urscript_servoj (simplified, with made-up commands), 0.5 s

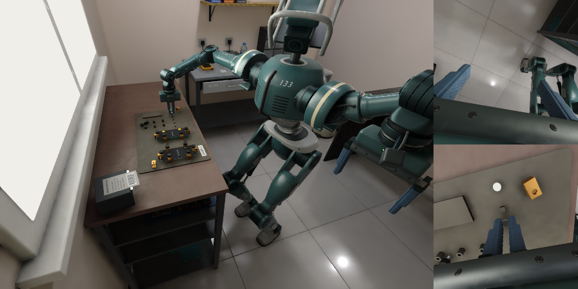R joints 55 90 -67 101 -92 77 115, 361 -501 37, 0 0 -100, -97 24 0, 11. L joints 21 123 -7 104 124 -97 8, 304 464 319, 0 0 -100, 0 -100 0, 110. Torso joints 320. Base. Camera 736 529 649, -44 -64 -62, -84 54 4
right: servoj([0.9540, 1.5705, -1.1770, 1.7614, -1.6127, 1.3476, 2.0117])
right: rq_move(230)
left: servoj([0.3660, 2.1442, -0.1218, 1.8205, 2.1646, -1.6979, 0.1452])
left: rq_move(0)
set_torso([0.320])
set_base([0.000, 0.000, 0.0000])

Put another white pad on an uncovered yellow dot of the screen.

right: servoj([1.0288, 1.3659, -1.1870, 1.9810, -1.7278, 1.4733, 2.4179])
right: rq_move(236)
left: servoj([0.3689, 2.1419, -0.1267, 1.8246, 2.1618, -1.6948, 0.1466])
set_torso([0.322])
